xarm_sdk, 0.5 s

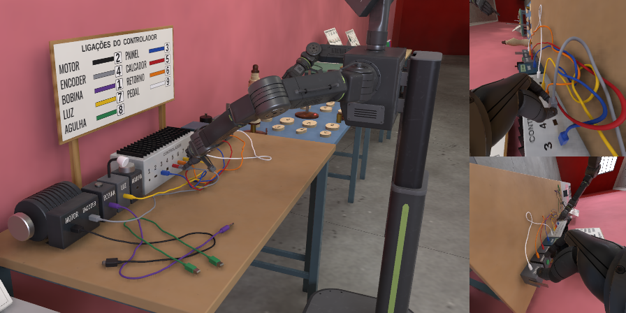R 451 -368 223, 58 5 -82, -9 100 0, 14, tips 12 21 104, 13 58 105, 6 36 62, -8 34 55, -18 33 50. L 594 282 65, 71 -3 -71, 1 100 -3, 4, tips 13 -28 105, 13 -49 106, 6 -38 52, -9 -36 47, -18 -35 43. Base. Camera -143 1684 652, 35 -88 -33, -92 -38 2
right.set_servo_cartesian([450.6, -368.2, 223.3, -179.8, 35.4, -174.7])
right.set_gripper_position(145)
right.move_thumb(12.5, 20.7, 104.4)
right.move_index(12.7, 57.7, 105.4)
right.move_middle(5.7, 36.3, 61.7)
right.move_ring(-8.3, 33.6, 55.5)
right.move_little(-18.1, 33.0, 50.0)
left.set_servo_cartesian([593.8, 281.7, 65.1, -178.0, 44.9, -179.2])
left.set_gripper_position(39)
left.move_thumb(12.7, -27.5, 104.5)
left.move_index(13.1, -49.3, 105.5)
left.move_middle(5.8, -38.3, 52.3)
left.move_ring(-8.8, -36.1, 46.7)
left.move_little(-18.3, -35.2, 42.9)
base.move(0.0, 0.0, 0.0)

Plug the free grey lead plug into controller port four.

right.set_servo_cartesian([450.2, -368.1, 223.6, -179.8, 35.5, -174.7])
right.set_gripper_position(149)
right.move_thumb(12.6, 20.7, 104.4)
right.move_index(12.5, 56.9, 105.3)
right.move_middle(5.7, 36.4, 61.9)
right.move_ring(-8.3, 33.5, 55.5)
right.move_little(-17.6, 33.2, 49.5)
left.set_servo_cartesian([604.2, 277.4, 59.9, -178.0, 45.2, -178.8])
left.set_gripper_position(0)
left.move_thumb(14.7, -41.7, 100.5)
left.move_index(15.2, -36.1, 100.5)
left.move_middle(5.8, -38.4, 52.3)
left.move_ring(-9.1, -36.5, 47.1)
left.move_little(-17.9, -35.2, 43.0)
base.move(0.0, -0.2, 0.0)
